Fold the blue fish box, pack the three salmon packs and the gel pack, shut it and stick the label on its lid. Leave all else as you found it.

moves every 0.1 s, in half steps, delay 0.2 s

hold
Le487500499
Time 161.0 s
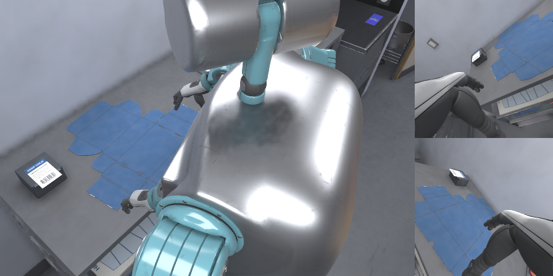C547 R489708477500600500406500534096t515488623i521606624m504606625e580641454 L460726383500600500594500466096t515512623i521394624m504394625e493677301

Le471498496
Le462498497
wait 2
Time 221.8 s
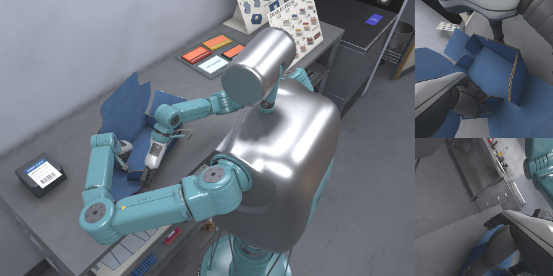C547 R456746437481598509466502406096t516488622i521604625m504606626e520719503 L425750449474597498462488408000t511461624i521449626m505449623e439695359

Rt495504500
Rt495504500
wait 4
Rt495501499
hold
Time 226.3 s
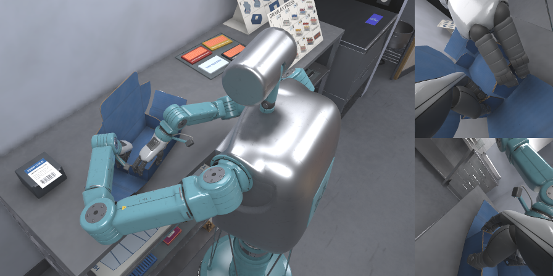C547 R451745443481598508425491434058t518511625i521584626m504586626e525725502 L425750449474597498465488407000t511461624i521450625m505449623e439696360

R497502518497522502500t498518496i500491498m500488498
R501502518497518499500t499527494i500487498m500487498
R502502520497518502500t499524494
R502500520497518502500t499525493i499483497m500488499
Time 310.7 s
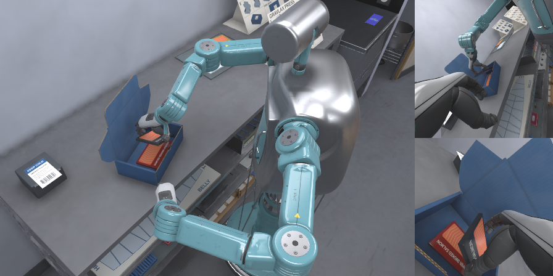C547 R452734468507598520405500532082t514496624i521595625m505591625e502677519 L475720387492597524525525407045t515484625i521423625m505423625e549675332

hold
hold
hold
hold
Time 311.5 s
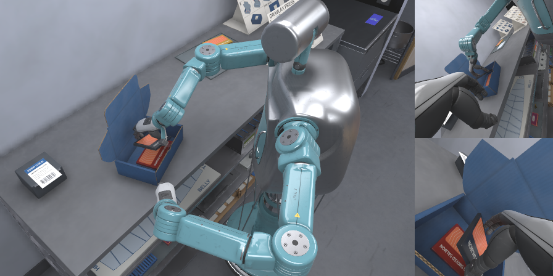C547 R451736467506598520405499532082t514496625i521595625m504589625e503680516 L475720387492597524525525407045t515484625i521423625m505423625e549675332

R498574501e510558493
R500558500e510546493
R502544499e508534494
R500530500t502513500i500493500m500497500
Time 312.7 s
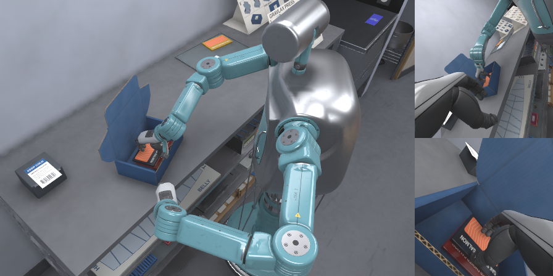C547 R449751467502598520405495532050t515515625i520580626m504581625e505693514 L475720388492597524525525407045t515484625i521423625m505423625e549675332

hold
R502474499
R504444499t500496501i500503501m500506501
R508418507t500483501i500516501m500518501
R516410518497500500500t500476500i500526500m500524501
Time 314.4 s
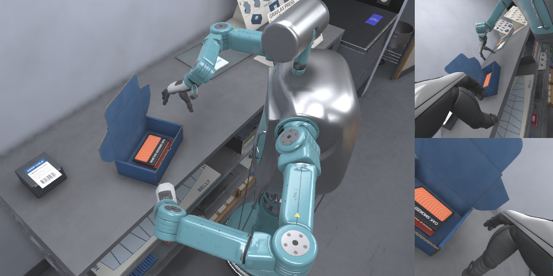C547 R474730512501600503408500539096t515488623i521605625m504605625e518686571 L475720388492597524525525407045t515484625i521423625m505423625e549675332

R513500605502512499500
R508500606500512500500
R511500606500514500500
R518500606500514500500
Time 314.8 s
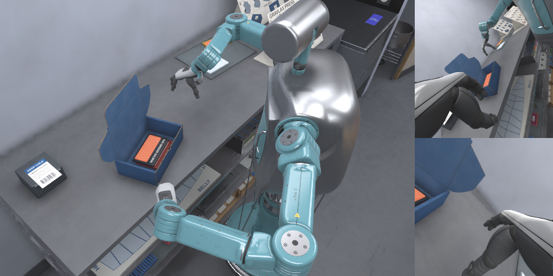C547 R479730534502600503411500546096t515488623i521605625m504605625e534684587 L475720388492597524525525407045t515484625i521423625m505423625e549675332

R526500603502514499500
R532500601502514499500
R537500597500512500500
R543500595500512500500
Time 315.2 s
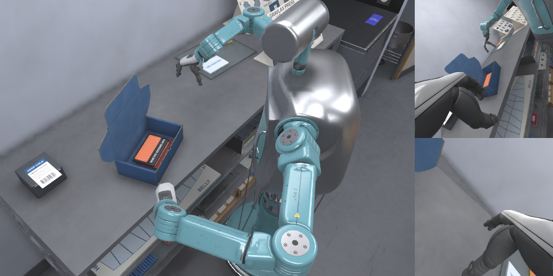C547 R483730557502600503416500554096t515488623i521605625m504605625e553682597 L475720388492597524525525407045t515484625i521423625m505423625e549675332

R550500595501512502500
R556500590500510500500
R563500585500508500500
R568500582502510499500
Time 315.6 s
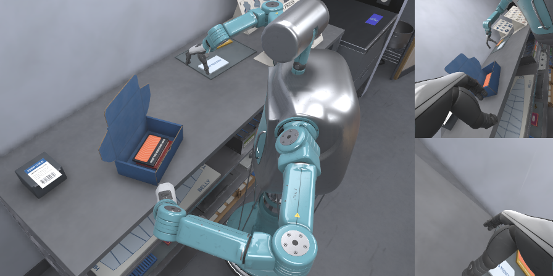C547 R492730578502600503421500562096t515488623i521605625m504605625e573677601 L475720387492597524525525407045t515484625i521423625m505423625e549675332

R572500578502508499500e593476484
R576498573500506500500e597478476
R580498568500506500500e590476471
R583500566500506500500e588476465
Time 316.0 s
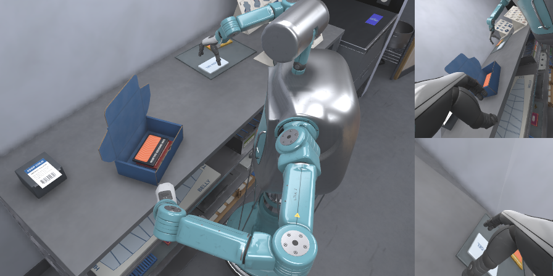C547 R505730594503600503425500566096t515488623i521605625m504605625e594671599 L475720387492597524525525407045t515484625i521423625m505423625e549675332

R581500567500506500500
R579500571500506500500
R570498578500506500500
R563500585500506500500
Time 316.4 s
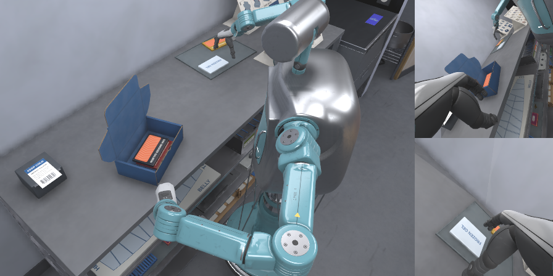C547 R525730611503600503428500570096t515488623i521605625m504605625e613666592 L475720387492597524525525407045t515484625i521423625m505423625e549675332

R553500593502506499500e516494488
R544500597502506499500e502502499
R525500601500506500500
R504500604500506500500
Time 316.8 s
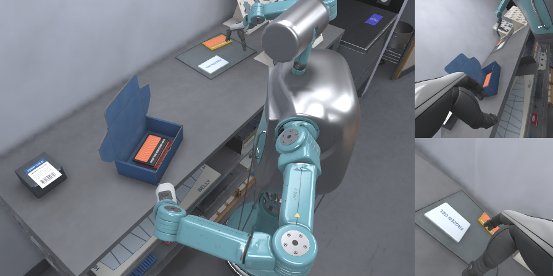C547 R537730626503600503431500572096t515488623i521605625m504605625e620662587 L475720387492597524525525407045t515484625i521423625m505423625e549675332

R483502602502506499500
R464504596
R443508584503504500500
R425514570
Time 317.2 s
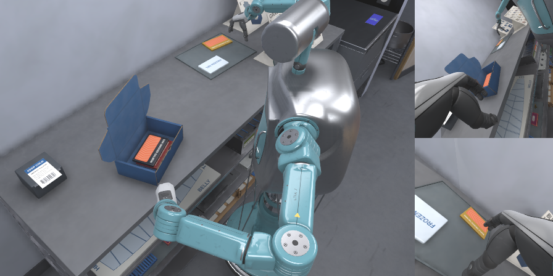C547 R540730651503600502435500576096t515488623i521605625m504606625e613664592 L475720387492597524525525407045t515484625i521423625m505423625e549675332

R417528559500502500500
R419544549500502500500
R433552537
R450548527
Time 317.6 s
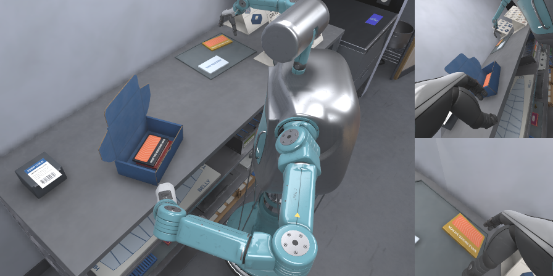C547 R526733667503600502436500577096t515488623i521605625m504606625e593671600 L475720387492597524525525407045t515484625i521423625m505423625e549675332

R473528515
R491510504
hold
hold
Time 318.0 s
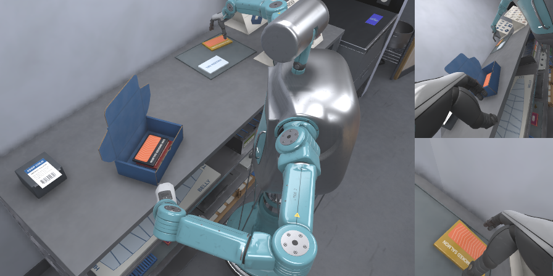C547 R516743673503600502437500577096t515488623i521605625m504606625e576678601 L475720388492597524525525407045t515484625i521423625m505423625e549675332

R500528500t500501500i500499500m500499500
R500554500
R500556500t500501501
R500546500i500503499
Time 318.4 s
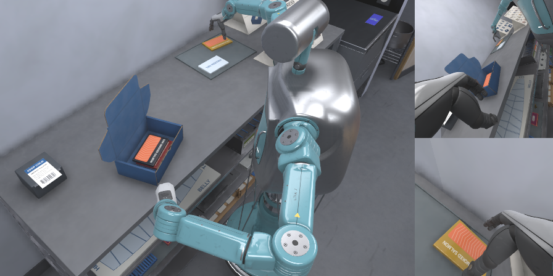C547 R516743674503600503437500577096t515488623i521605625m504606625e575678601 L475720387492597524525525407045t515484625i521423625m505423625e549675332

R502534499
R502526499
R500514500
hold
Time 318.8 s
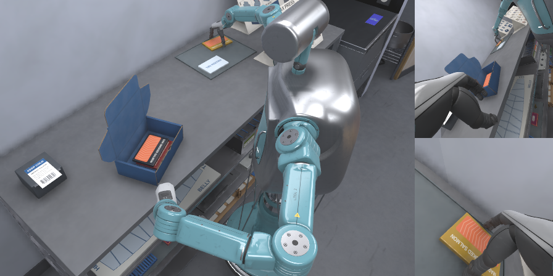C547 R516755673503600502437500577096t515489623i521601626m504605625e571682600 L475720387492597524525525407045t515484625i521423625m505423625e549675332

hold
Rt500505501i500499500m501497500
Rt500511501i500494500m501491500
R500502500t500514501i500491500m500487501
Rt500509500i500504499m500487500
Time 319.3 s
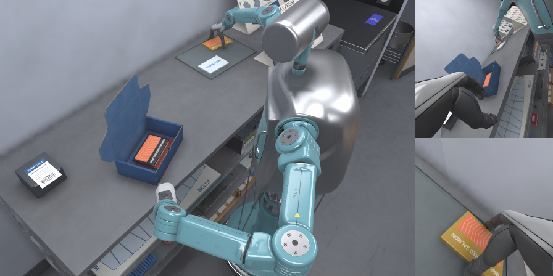C547 R516757673503600503437500577096t515490624i521602626m504604625e571683600 L475720387492597524525525407045t515484625i521423625m505423625e549675332

Rt500502501i500501501m500499501
Rt500508502i500495502m500498501
Rt499515502i500489502m500495500
Rt499516502m500494500
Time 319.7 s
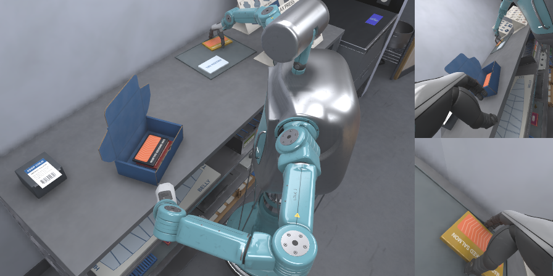C547 R516757674503600503437499577089t516497624i521602625m504599625e571683600 L475720387492597524525525407045t515484625i521423625m505423625e549675332

hold
Rt500516501m500493500
Ri499492502
Ri499491502
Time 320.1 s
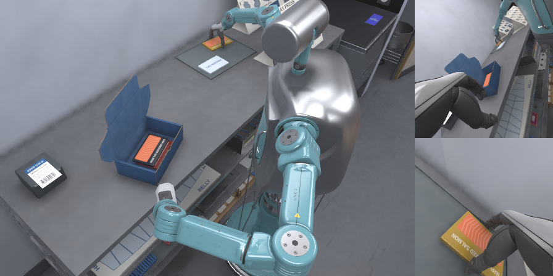C547 R516757673503600503437500577086t515499625i521599626m504599625e571683600 L475720387492597524525525407045t515484625i521423625m505423625e549675332

R500500500
R500494500
R500484500
R500470500
R500458500
R500446500
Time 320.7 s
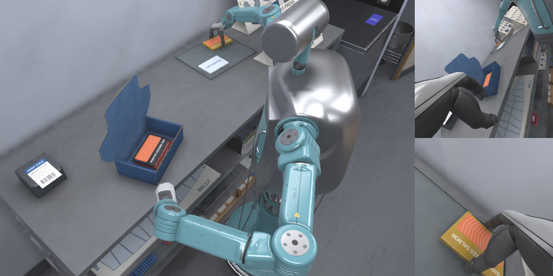C547 R516755673503600503437500577086t515499625i521599626m504599625e571682600 L475720388492597524525525407045t515484625i521423625m505423625e549675332

R500442500
R500460500
hold
hold
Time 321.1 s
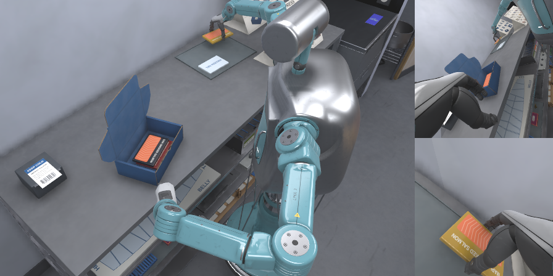C547 R516744673503600503437500577086t515499625i521599626m504599625e575678601 L475720387492597524525525407045t515484625i521423625m505423625e549675332

hold
hold
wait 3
R519462489
R538428477
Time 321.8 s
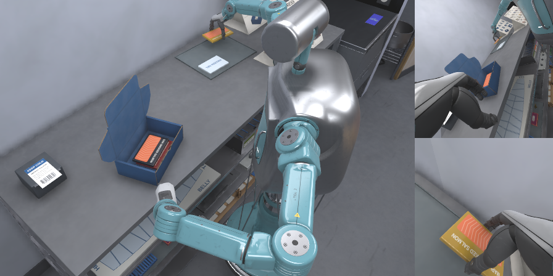C547 R516743673503600503437500577086t515499625i521599626m504599625e576678601 L475720388492597524525525407045t515484625i521423625m505423625e549675332

R563430464e600468491
R578456450500498500500e609470480
R581482438e610474471
R577494429499498498500e602470463
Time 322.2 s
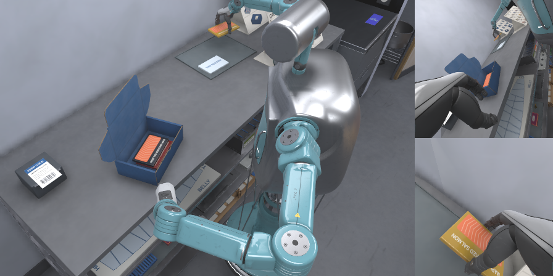C547 R525731668503600503437499577086t515499625i521599626m504599625e589673600 L475720387492597524525525407045t515484625i521423625m505423625e549675332

R562498415498496501500
R545500402499494498500
R520500396499494498500
R501502393497494500500e543490471
